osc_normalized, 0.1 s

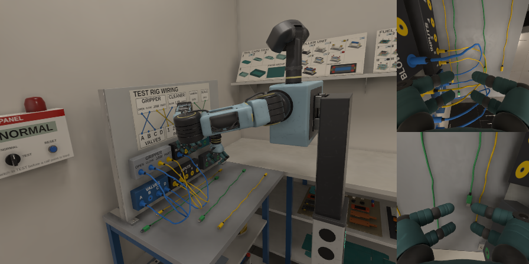R 488 -56 107, 0 0 -100, 99 13 0, 24, tips 19 -20 109, 19 20 109, -19 20 109, -19 -20 110. L 479 202 259, 0 0 -100, -100 5 0, 24, tips 19 20 109, 19 -20 109, -19 -20 109, -19 21 109. Base. Camera -185 959 602, 60 -76 -23, -79 -60 -8

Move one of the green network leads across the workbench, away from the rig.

[0.006, -0.009, -0.019, -0.001, -0.006, -0.046, 0.57, 0.000, 0.000, 0.000, 0.000, 0.000, 0.000, 0.000, 0.000, 0.000, 0.000, 0.000, 0.000, 0.000, 0.000, 0.000, 0.000, 0.000, 0.000, 0.57, 0.000, 0.000, 0.000, 0.000, 0.000, 0.000, 0.000, 0.000, 0.000, 0.000, 0.000, 0.000, 0.000, 0.000, 0.000]
